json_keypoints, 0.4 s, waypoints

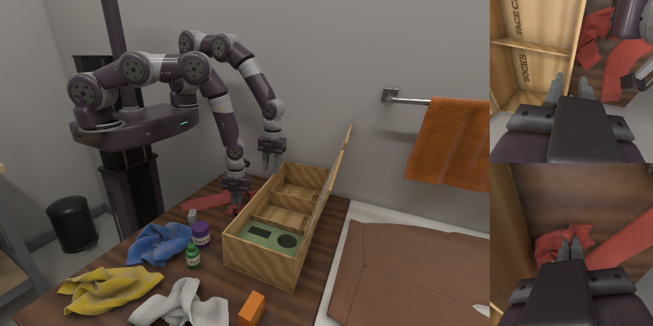R 417 34 33, 1 1 -100, -96 -28 -1, 6. L 498 154 151, 1 0 -100, -100 -5 -1, 33. Base. Camera 812 -585 532, -46 79 -41, 87 50 -1
{"right": {"points": [415.9, 33.4, 153.1, 429.3, 38.0, 33.2, 403.9, 30.7, 33.0]}, "left": {"points": [497.1, 154.2, 271.1, 471.5, 153.2, 150.9, 524.5, 155.7, 151.3]}, "base": [0.0, 0.0, 0.000]}

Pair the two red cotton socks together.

{"right": {"points": [368.3, 63.4, 160.5, 380.2, 66.9, 40.6, 358.1, 61.1, 40.4]}, "left": {"points": [500.8, 100.7, 254.7, 475.5, 99.6, 134.4, 528.4, 102.0, 134.9]}, "base": [-0.2, 0.0, 0.000]}
